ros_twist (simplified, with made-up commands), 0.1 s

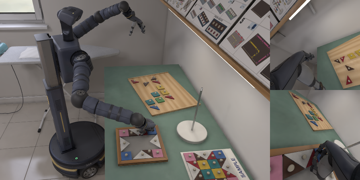R 261 -686 838, 4 2 -100, 92 40 4, 3, tips 18 33 106, 18 58 108, 7 45 63, -10 42 56, -22 42 51. L 538 -91 1218, 0 0 -100, -100 0 0, 96, tips 15 12 123, 21 -106 124, 4 -106 125, -13 -107 122, -28 -104 102. Base. Camera -251 -1422 1740, 42 72 -56, 87 -49 2

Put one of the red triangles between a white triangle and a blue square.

right_twist: {linear: {x: 0.000, y: 0.000, z: 0.011}, angular: {x: 0.00, y: 0.00, z: 0.00}}
right_gripper: {position: 0.003}
right_thumb: {thumb_x: 0.000, thumb_y: -0.020, thumb_z: 0.010}
right_index: {index_x: 0.000, index_y: 0.030, index_z: 0.010}
right_middle: {middle_x: 0.000, middle_y: 0.000, middle_z: 0.000}
right_ring: {ring_x: 0.000, ring_y: -0.018, ring_z: 0.000}
right_little: {little_x: 0.000, little_y: 0.000, little_z: 0.000}
left_twist: {linear: {x: 0.000, y: 0.000, z: 0.000}, angular: {x: 0.00, y: 0.00, z: 0.00}}
left_gripper: {position: 0.096}
left_thumb: {thumb_x: 0.000, thumb_y: 0.000, thumb_z: 0.000}
left_index: {index_x: 0.000, index_y: 0.000, index_z: 0.000}
left_middle: {middle_x: 0.000, middle_y: 0.000, middle_z: 0.000}
left_ring: {ring_x: 0.000, ring_y: 0.000, ring_z: 0.000}
left_little: {little_x: 0.000, little_y: 0.000, little_z: 0.000}
cmd_vel: {linear: {x: 0.000, y: 0.000}, angular: {z: 0.00}}
